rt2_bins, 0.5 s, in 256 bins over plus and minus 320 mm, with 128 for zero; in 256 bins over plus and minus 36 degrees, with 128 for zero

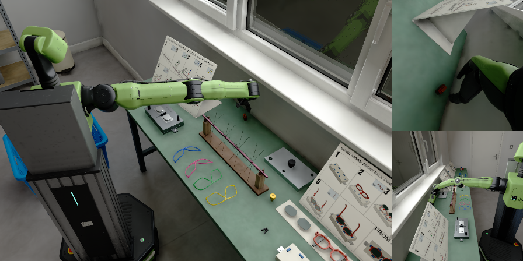R 267 -791 87, 12 -32 -94, 94 33 0, 30, tips 15 15 124, 15 78 125, 6 43 75, -10 41 65. Base. Camera -973 -406 1151, 72 -8 -69, -14 -99 -3

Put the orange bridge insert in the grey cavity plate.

0 128 127 124 129 128 118 174 128 128 128 128 128 128 128 128 128 128 128 128 128 128 128
